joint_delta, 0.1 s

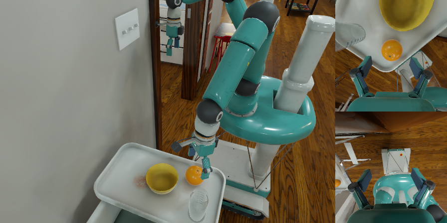R joints -43 38 76 -15 80 47, 432 75 997, 0 0 -100, 0 -100 0, 96. L joints 74 3 120 -9 33 -27, 156 567 820, 3 7 -100, 64 -77 -4, 92. Torso joints 443. Camera 95 1013 1415, 28 -72 -63, -93 -37 0

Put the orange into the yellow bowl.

R500500500500500500500 L500504501498496502500
